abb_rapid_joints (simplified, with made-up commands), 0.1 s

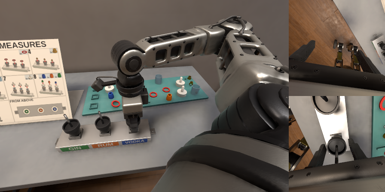R joints 102 68 -99 138 94 -88 17, 300 -228 960, 0 0 -100, 79 -62 0, 60. L joints 140 40 -122 83 -54 99 -145, 452 251 1178, 0 0 -100, 0 -100 0, 110. Torso joints 401. Base. Head -47 41. Camera 97 -62 1283, 51 -56 -65, -74 -68 0
T_ROB_R: MoveAbsJ [101.8,68.0,-99.4,137.6,94.0,-87.5,17.2], v10, fine, tool0;
T_ROB_R: g_MoveTo 59.5;
T_ROB_L: MoveAbsJ [140.3,39.9,-122.1,83.1,-54.3,98.6,-144.9], v10, fine, tool0;
T_ROB_L: g_MoveTo 110.0;
Set_torso [401.3];
Set_base [0.0,0.0,0.0];
Set_head [-47.3,40.6];

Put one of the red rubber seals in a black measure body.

T_ROB_R: MoveAbsJ [103.5,67.9,-97.8,137.3,96.8,-89.3,17.1], v80, fine, tool0;
T_ROB_L: MoveAbsJ [140.4,40.0,-122.1,83.1,-54.3,98.6,-144.9], v10, fine, tool0;
Set_base [-0.2,0.0,0.0];
